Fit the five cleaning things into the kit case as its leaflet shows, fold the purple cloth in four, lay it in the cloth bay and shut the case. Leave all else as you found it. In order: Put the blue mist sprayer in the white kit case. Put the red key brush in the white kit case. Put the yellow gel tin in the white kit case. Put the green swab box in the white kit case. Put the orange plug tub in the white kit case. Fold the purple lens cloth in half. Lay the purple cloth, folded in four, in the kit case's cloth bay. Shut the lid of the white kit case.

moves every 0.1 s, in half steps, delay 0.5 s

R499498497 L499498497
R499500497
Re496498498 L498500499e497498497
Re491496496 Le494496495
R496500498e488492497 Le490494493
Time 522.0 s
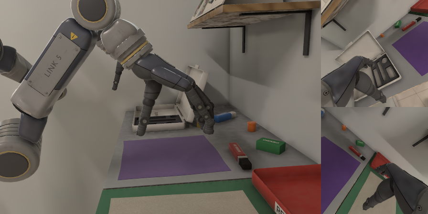C513 R503537366500600500600500510096t515488623i521606624m504606625r487607622l472604602e428544366 L473532476500600500400500491096t515512623i521394624m504394625r487393622l472396602e394531500

Re485490495 L497500497e488492492
Re484486492 Le487490490
Re482484492 Le485488489
Re480482491 Le484488486
Re478480490 Le483486485
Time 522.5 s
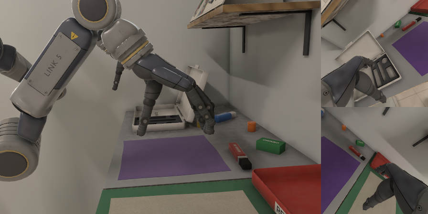C513 R503537366500600500600500509096t515488623i521606624m504606625r487607622l472604602e428543365 L474532477500600500400500491096t515512623i521394624m504394625r487393622l472396602e394531499

Re478480490 Le483484485
Re480478491 Le483484485
Re480478491 Le484484486
Re482478492 L498498499e486484487
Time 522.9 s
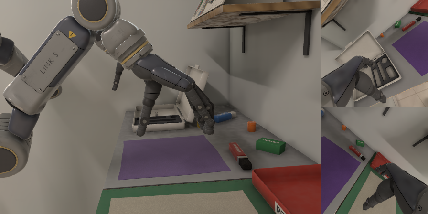C513 R503537366500600500600500510096t515488623i521606624m504606625r487607622l472604602e424540364 L473532476500600500400500491096t515512623i521394624m504394625r487393622l472396602e391529497

R498498499e485480493 Le488486488
Re487482494 Le490488489
Re492486494 Le493490492
hold
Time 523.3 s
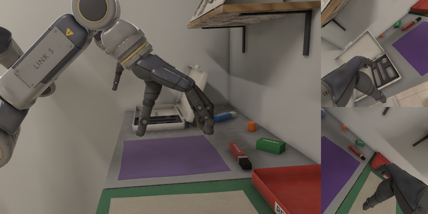C513 R503537366500600500600500509096t515488623i521606624m504606625r487607622l472604602e419536362 L473532476500600499400500491096t515512623i521394624m504394625r487393622l472396602e387525494

L499496497
hold
hold
hold
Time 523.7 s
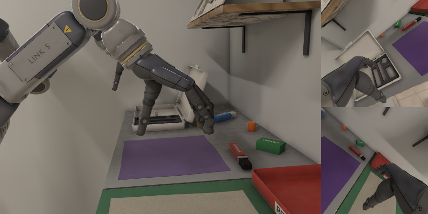C513 R503537366500600500600500510096t515488623i521606624m504606625r487607622l472604602e416532361 L473532476500600500400500491096t515512623i521394624m504394625r487393622l472396602e384522492

hold
L500494496501500498500
L504490491502502496500e506502492
L511482485501504494500e514506484
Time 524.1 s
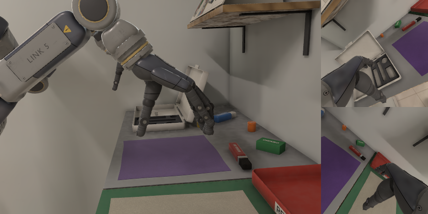C513 R503537366500600500600500510096t515488623i521606624m504606625r487607622l472604602e415531360 L474532476500600500400500491096t515512623i521394624m504394625r487393622l472396602e383521491

L516476479500504491500e523510480
L521470474499506488500e529516476
L522464471500506487500e532518468
L521462468500506485500e534522459
L520464465499506484500e535524452
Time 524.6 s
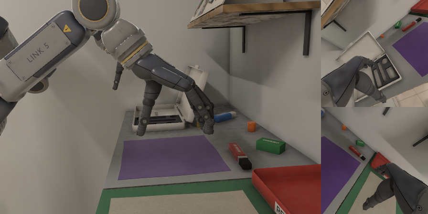C513 R503537366500600500600500509096t515488623i521606624m504606625r487607622l472604602e415531360 L474531476501600500400501491096t515512623i521394624m504394625r487393622l472396602e384522490

R497498497 L518466464498504486500e536524446
L513470466497502488500e532524440
L507478470496502489500e526526435
L502490472495502491500e521528430
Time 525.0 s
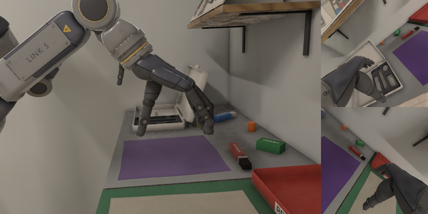C513 R503537366500600500600500509096t515488623i521606624m504606625r487607622l472604602e415530360 L479525471509600499401509495096t515512623i521394624m504394625r487393622l472396602e389525485

L496500476496500494500e513526429
L489512482496498498500e506522430
L483522485497496503500e499520431
L476532489497496505500e491518434
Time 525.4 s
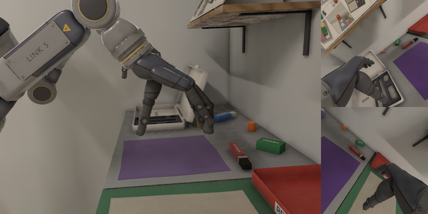C513 R503537366500600500600500509096t515488623i521606624m504606625r487607622l472604602e415530360 L484518464520598497402519498096t515512623i521394624m504394625r487393622l472396602e397530473

L470538493500496509500e485516441
L466544498501496512500e480514447
L462548500500496513500e478512452
L462546502502496514500e477510459
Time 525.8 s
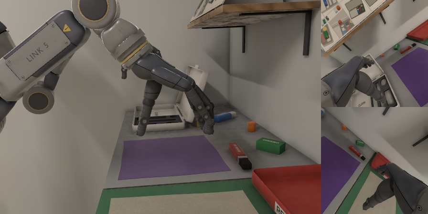C513 R503537366500600500600500509096t515488623i521606624m504606625r487607622l472604602e415530360 L484518459524597494403524497096t515512623i521394624m504394625r487393622l472396602e399535458

L461544504504496515500e477508468
L460540506505496513500e477508474
L464536507505498513500e479506479
L468528507506498511500e483502484
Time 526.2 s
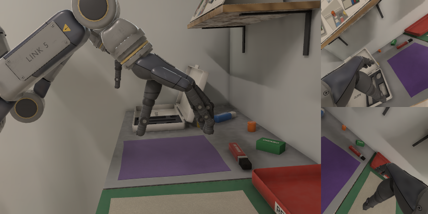C513 R503537366500600500600500509096t515488623i521606624m504606625r487607622l472604602e415530360 L478527457518598494402517494096t515512623i521394624m504394625r487393622l472396602e396539445

L475520506505498509500e487502490
L480514504504500506500e492502494
L488508501500500504500
hold
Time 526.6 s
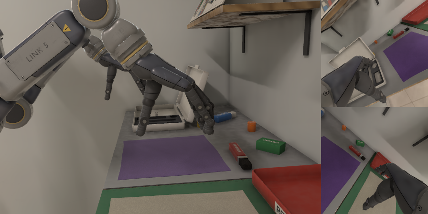C513 R503537366500600500600500509096t515488623i521606624m504606625r487607622l472604602e415531360 L469537459507600496401507492096t515512623i521394624m504394625r487393622l472396602e390541437

L498500499500500500500
hold
hold
hold
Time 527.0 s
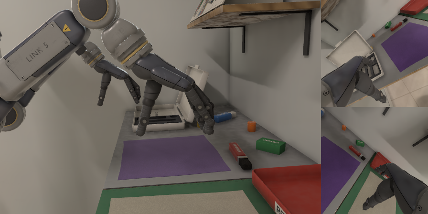C513 R503537366500600500600500509096t515488623i521606624m504606625r487607622l472604602e415530360 L463542460501600500400501491096t515512623i521394624m504394625r487393622l472396602e387542435

hold
hold
L497496497
hold
L498498499
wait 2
B503499500
